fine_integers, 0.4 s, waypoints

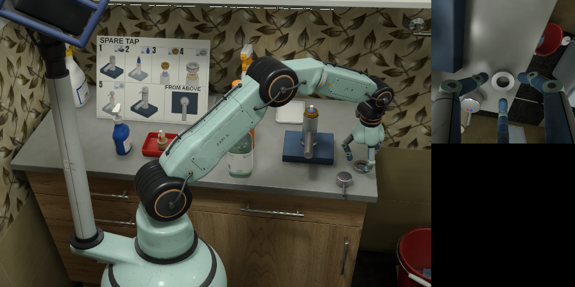R 414 -455 38, 0 1 -100, -11 -99 -1, 59, tips 0 -38 147, 32 19 147, -32 18 147. Camera -781 -447 1069, 72 28 -64, 32 -94 -6
41434,-45464,3837,-31297,1741,-44,5883,0,-3761,14676,3236,1894,14678,-3222,1844,14674

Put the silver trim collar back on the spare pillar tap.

41423,-45452,1899,-31319,1707,-57,4525,0,-2861,14676,2436,1444,14678,-2422,1394,14674
